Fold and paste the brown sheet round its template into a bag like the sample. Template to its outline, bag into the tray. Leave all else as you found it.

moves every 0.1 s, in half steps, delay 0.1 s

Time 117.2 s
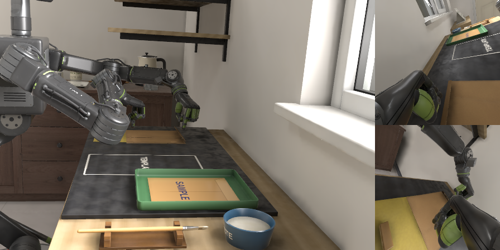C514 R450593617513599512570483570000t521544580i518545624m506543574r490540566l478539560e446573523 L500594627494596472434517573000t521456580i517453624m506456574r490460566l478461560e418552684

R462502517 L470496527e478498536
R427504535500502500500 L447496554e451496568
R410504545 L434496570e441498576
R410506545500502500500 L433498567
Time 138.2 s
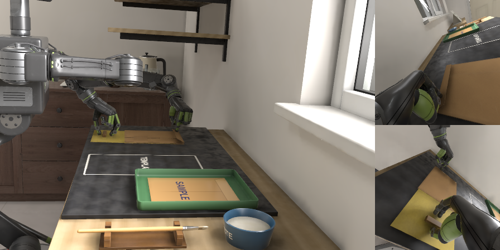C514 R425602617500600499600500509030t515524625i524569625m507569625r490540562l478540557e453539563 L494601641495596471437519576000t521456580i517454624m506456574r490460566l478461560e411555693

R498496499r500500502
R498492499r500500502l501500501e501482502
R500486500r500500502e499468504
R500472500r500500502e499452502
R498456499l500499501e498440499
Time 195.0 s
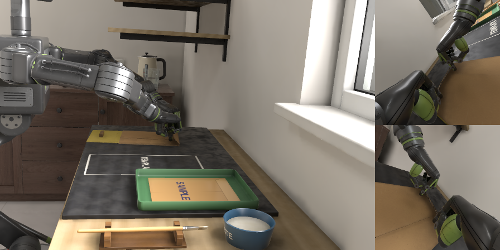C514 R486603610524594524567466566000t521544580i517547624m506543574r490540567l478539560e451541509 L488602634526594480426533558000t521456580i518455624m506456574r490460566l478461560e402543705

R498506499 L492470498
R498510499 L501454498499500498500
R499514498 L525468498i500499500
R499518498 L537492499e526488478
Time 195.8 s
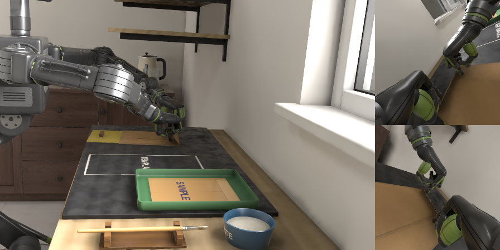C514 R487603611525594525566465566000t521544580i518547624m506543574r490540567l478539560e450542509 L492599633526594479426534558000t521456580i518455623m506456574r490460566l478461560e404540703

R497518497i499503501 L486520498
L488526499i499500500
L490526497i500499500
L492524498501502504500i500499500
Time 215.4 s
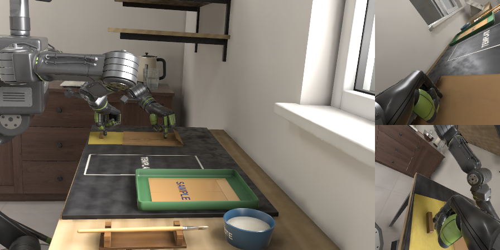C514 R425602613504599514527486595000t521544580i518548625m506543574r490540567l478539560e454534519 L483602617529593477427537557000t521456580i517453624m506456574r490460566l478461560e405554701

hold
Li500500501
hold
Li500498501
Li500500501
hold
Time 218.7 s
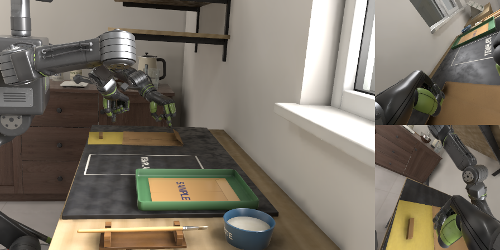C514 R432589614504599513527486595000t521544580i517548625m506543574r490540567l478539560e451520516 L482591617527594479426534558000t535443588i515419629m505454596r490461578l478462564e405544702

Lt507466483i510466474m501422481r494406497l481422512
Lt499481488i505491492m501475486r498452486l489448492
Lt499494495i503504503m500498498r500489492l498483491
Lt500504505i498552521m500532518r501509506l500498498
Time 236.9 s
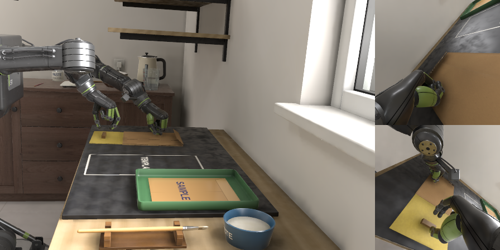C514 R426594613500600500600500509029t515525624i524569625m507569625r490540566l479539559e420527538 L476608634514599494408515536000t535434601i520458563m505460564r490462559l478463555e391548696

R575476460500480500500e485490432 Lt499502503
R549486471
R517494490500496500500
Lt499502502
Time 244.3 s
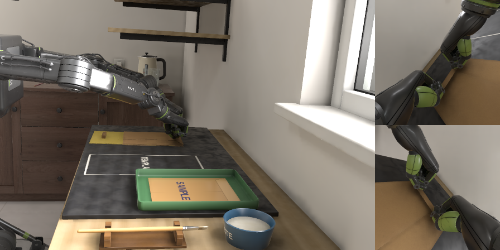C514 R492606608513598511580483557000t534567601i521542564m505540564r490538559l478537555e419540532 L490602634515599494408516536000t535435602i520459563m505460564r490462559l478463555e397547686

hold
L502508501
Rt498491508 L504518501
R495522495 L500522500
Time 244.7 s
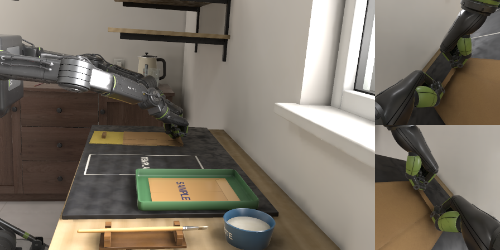C514 R493606608513598511581483557000t534566601i521542564m505540564r490538559l478537555e419540532 L491604634515599494408516536000t535435602i520459563m505460564r490462559l478463555e397548686

R495524495t498490508 L498520501
R495526495t499490508 L495522503e501504498
R496526493 L495526503
R496526493 Lt499502503
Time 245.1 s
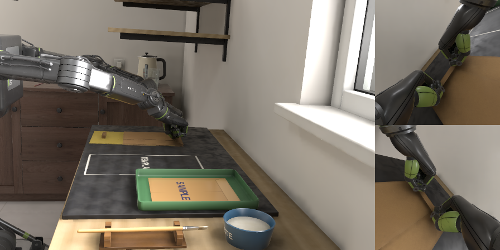C514 R492606608514598511581483557000t534566601i521542564m505540564r490538559l478537555e419540533 L490606635516599493408517536000t535433599i520458563m505460564r490462559l478463555e397549685

Rt499489509 L498522501503500503500
hold
Lt499503505
Rt500489510
R496528493t500488510 L498524501t499504506
R496532493 L497528503t499505506
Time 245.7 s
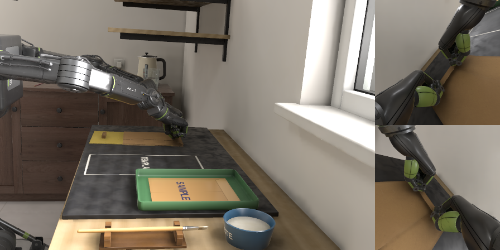C514 R492606608514598511581483557000t534566601i521542564m505540564r490538559l478537555e419541533 L490606634516598493408517536000t535432599i520458563m505460564r490462559l478463555e397549686

R496534493 L495532503t499505507
R496538493t499487511 L495534503t499506507
R496540493 L495536505t498507508
R496542493 L495538505t498508509
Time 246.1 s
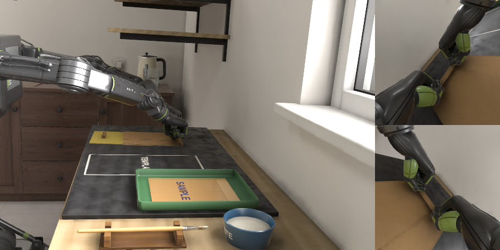C514 R492607608514598512581482556000t534567600i521542564m505540564r490538559l478537555e419541533 L490607635516598492409518536000t535431598i520458563m505460564r490462559l478463555e397550686

Rt499486512 Lt498509510
Rt499485512 Lt498510510
L497536503t498511511
Rt499484513
Lt498512512
Rt499483513 Lt498513512
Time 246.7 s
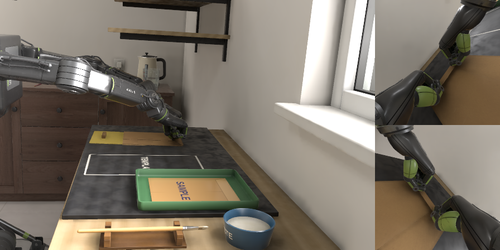C514 R492607608514598512581482556000t534567600i521542564m505540564r490538559l478537555e419542532 L490607634517598492408518536000t534431599i520458563m505460564r490462559l478463555e397550686

L497536505t498514513
R496542493t499483514 L495540505
R496544493t499482514 L494542507t498515513
R496548493 L494546507t498516514
R496550491t499481514 L492548506
R494552490 L492552508t498518514i500500501
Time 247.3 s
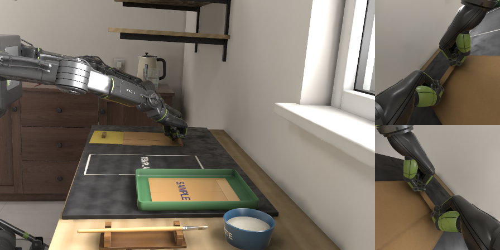C514 R492608608514598513581481556000t534567600i521542564m505540564r490538559l478537555e419542532 L490607634517598492409519536000t534432599i520458563m505460564r490462559l478463555e396550686

R494554490t499481515 L492554508t498519515
R496554491t499480515 L494554509t498520515
Lt498521516
Lt498522516
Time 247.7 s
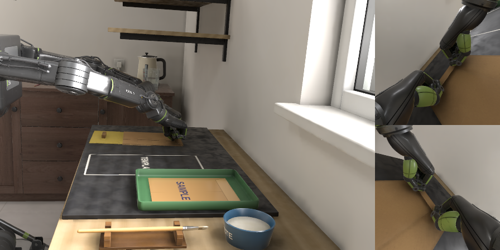C514 R492608608514598513580481556000t534568599i521542564m505540564r490538559l478537555e419543532 L490607634517598491409519536000t534431599i520457563m505460564r490462559l478463555e396551686

Rt498479516 Lt498522517
Lt498523517
R496554491 L494554509t498524517
R496556491t498478516 L492558508
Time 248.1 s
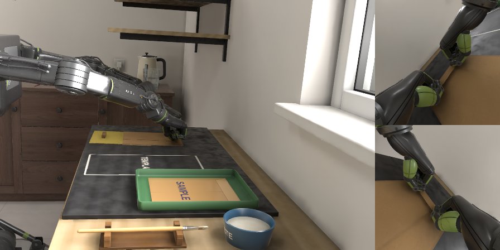C514 R492608608514598513580481556000t535567600i521542564m505540564r490538559l478537555e419543532 L490607634517598491409519536000t534432599i520457563m505460564r490462559l478463555e396551686

R496558491 Lt498525517
R496558491 L494560509t498525518
R496560491e501516511 L494562509
R496562491t497477517e503514513 L492564508t498526518
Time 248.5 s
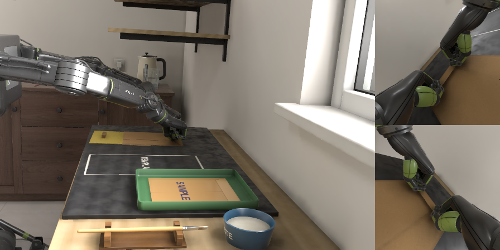C514 R492608608515598514580480556000t534568599i521542564m505540564r490538559l478537555e419543532 L490608634518598491409520536000t534432599i520457563m505460564r490462559l478463555e396551686

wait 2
Rt497476517 Lt498527519
hold
Lt498528519
Rt497475518
hold
R496562491 L492564508
R494564490t497474518 L491566510
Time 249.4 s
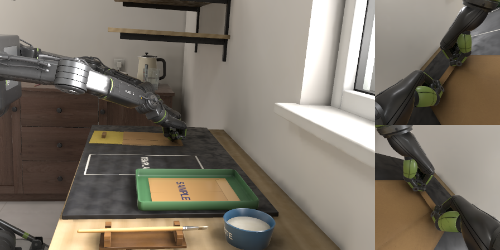C514 R491609608515598514580480556000t534567599i521542564m505540564r490538559l478537555e419542533 L489608634518598491409520535000t534432599i520457563m505460564r490462559l478463555e396552686

R495566488 L491568510i500501500
R495566488 L491570510
R493568488 L491570510
Rt498473519 L489572510t498528520
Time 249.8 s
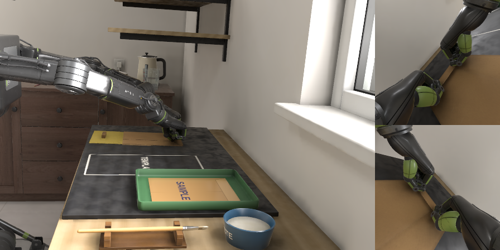C514 R491609608515598514580480556000t534568599i521542564m505540564r490538559l478537555e419542533 L489608634518598490409520535000t534432599i520458563m505460564r490462559l478463555e396552686

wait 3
Lt498529520i500500501
Rt498472520 Li500500501
Lt498530520i501500500
Lt498530521i501500500
Li500501500
Li499500500
hold
Rt498471520
R492568490 L492572508
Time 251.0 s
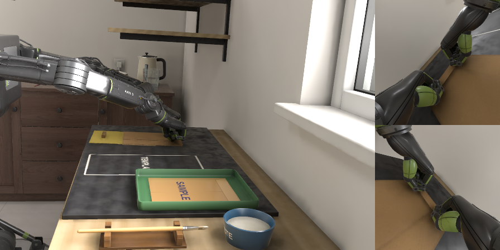C514 R491609608515598514580480556000t534568599i521542564m505540564r490538559l478537555e419543532 L489608634518598490409521535000t534431599i520457563m505460564r490462559l478463555e396552686

R492570490 Lt497529520
R492572490 L491574510
hold
R492574490 L491574510i500501500
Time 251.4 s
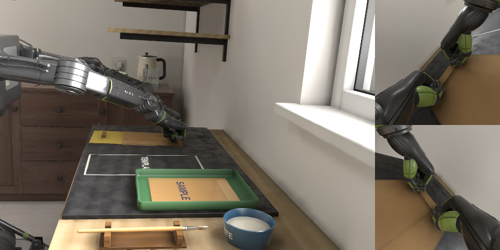C514 R491609608515598514580479556000t534568599i521542564m505540564r490538559l478537555e419543532 L489608634518598490409521535000t534431599i520457563m505460564r490462559l478463555e396552686

hold
Ri500500499
hold
hold
Rt499470520
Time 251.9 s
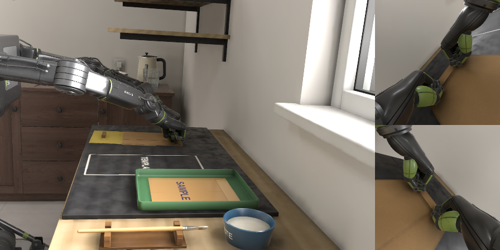C514 R491609608515598514580479556000t534568599i521543563m505540564r490538559l478537555e419543532 L489609634518598490409521535000t534431599i520457563m505460564r490462559l478463555e396552686

Ri500499500
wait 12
R494574490 L491574510
hold
R494576490 L491574510
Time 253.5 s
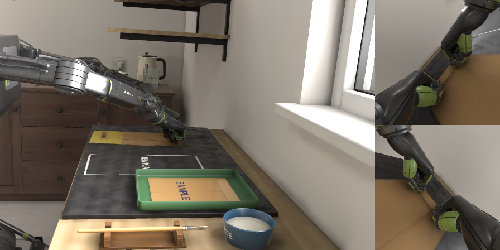C514 R491610608515598515580479556000t534568598i521543564m505540564r490538559l478537555e419543532 L489609634518598490409521535000t534431599i520457563m505460564r490462559l478463555e396552686

L491576510
R494576490
R494578490 L489576510
hold
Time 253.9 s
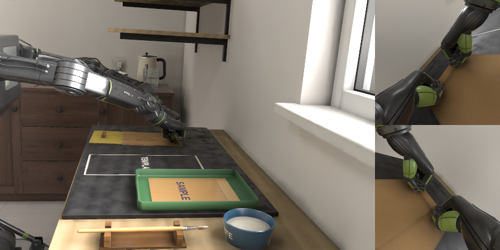C514 R491610608515598515580479556000t534568598i521543564m505540564r490538559l478537555e419543532 L489609634519598490409521535000t534431599i520457563m505460564r490462559l478463555e396553686

R510508501499500502500 L510510503499500502500
Rt498471520
Lt498526515i501501500
Rt497481511 L492528508508500502500
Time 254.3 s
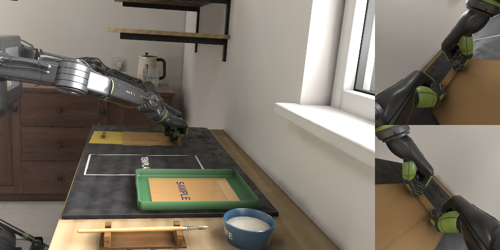C514 R493607609515597518580478555000t535558608i521542563m505540564r490538559l478537555e419542531 L491606633519597487409522534000t534441608i520457563m505460564r490462559l478463555e396552687

R496528493t497482511 Lt498519511
Rt497484510 L492530508t498517510
R496532493t497485509 L492534508505500503500t498516510
R494538492491500502500t497486509 L491540510507500506500t498515509
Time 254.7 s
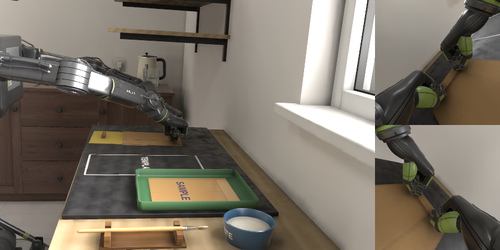C514 R493607609515597517580478555000t535558608i521542563m505540564r490538559l478537555e419542531 L491606633519597488409522535000t534441608i521458563m505460564r490462559l478463555e396551687

R494542490489500503500t498488508 L491544510509500506500t498514509
R494546490488500505500t498488508 L491548510511502507500t498514509
R496550491488502505500t498489508 L491552510511502507500t498514509
R498554491489502503500t498489509 L493556511510500509500
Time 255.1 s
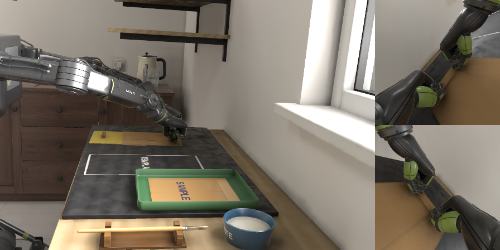C514 R492608609515598515580479556000t534561606i521542563m505540564r490538559l478537555e419542532 L490607634518598489409521535000t535438606i521458563m505460564r490462559l478463555e396552686

R498556491489500503500t499488510 L493560511510500509500t499515510
R499560489488500505500t499488510 L495562511510500509500t499515510
R501564490486502507500t499487510 L495566511510500509500t499515510
R500568492486502507500 L496570509512500509500
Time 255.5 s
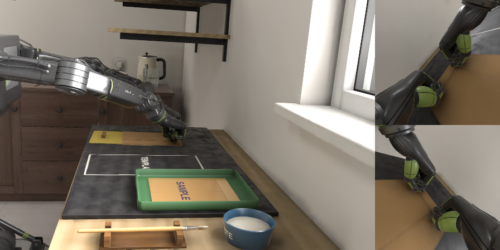C514 R491609608514598512581481556000t534565602i521542563m505540564r490538559l478537555e419543533 L489608634517598492409518536000t534434602i521458563m505460564r490462559l478463555e396552685

L496570509
hold
hold
hold
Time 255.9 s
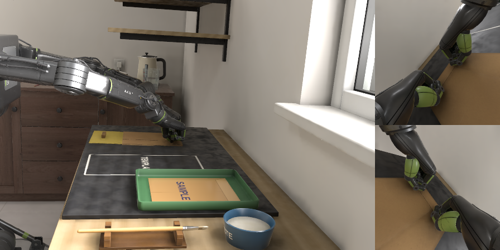C514 R490610608514598511581483556000t534567599i521543563m505540564r490538559l478537555e419543534 L489609634515599494408517536000t534433599i521458563m505460564r490462559l478463555e397552684

Rt499484515 Lt498518514
hold
Rt498483515
Lt498519514
Rt498482516
R502562494 L497566510t498520515
R502558494 L497562510
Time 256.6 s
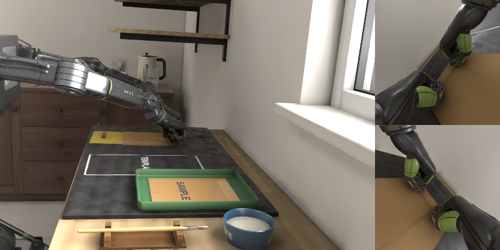C514 R491610608514598511581482556000t534567599i521543563m505540564r490538559l478537555e419543534 L489609634515599493408517536000t534433599i521458563m505460564r490462559l478463555e397552684

R502552494t498481517 L498556508
R500548494e501500511 L496552507t498521515
R500544494t498480517e500500508 L496548507509500506500
R498540493t498480516 L496544507t498521515
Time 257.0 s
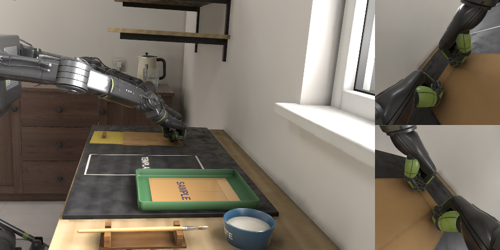C514 R491609608513599510581483556000t534567600i521543563m505540564r490538559l478537555e420542534 L489609634514599494408516536000t534433600i521458563m505460564r490462559l478463555e397552684

R498536491 L496538509
R498532491t498480515 L496534509t498520515
R498532491 L496534509
Lt498520515
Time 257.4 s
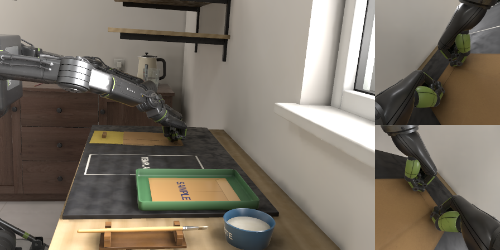C514 R491609608513599509581484556000t534565602i521542563m505540564r490538559l478537555e420541534 L490608634513599495408515537000t534435601i521458563m505460564r490462559l478463555e397551684

hold
hold
hold
R498534485493500504500 L494536517t499519515
R500534477 L492536523
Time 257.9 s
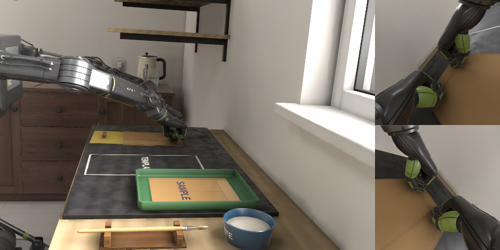C514 R491609608513599509581484556000t534565602i521542563m505540564r490538559l478537555e420541534 L490608634514599495408515537000t534436602i521458563m505460564r490462559l478463555e397551684

R499532471t498481513 L493536527
R500532469 L492534531t497519515
R501532471 L494534531
R502532469t497481513 L494536531t496519515
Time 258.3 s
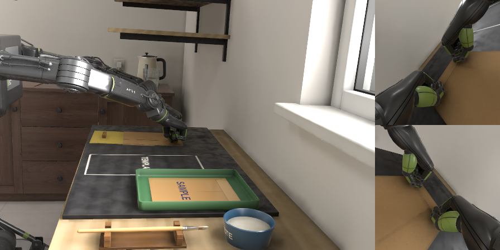C514 R491609605512599509581485556000t535565602i521542563m505540564r490538559l478537555e419541532 L489608637514599495408515537000t536435602i521458563m505460564r490462559l478463555e396551686

R502532469 L494536531e496504507
R502532469t496482513 L494536531t495519515
R504532470 L495534534
R504532470 L495534534t494520515
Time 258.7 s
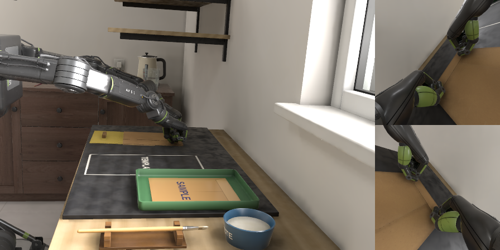C514 R492609602513599508581485556000t535564602i521542563m505540564r490538559l478537555e419541530 L489608640514599495408515537000t536435602i521458563m505460564r490462559l478463555e396550688

R504532470t496483513 L494536531
R503532472 L494536530t494520514
R502532476t495484513
hold
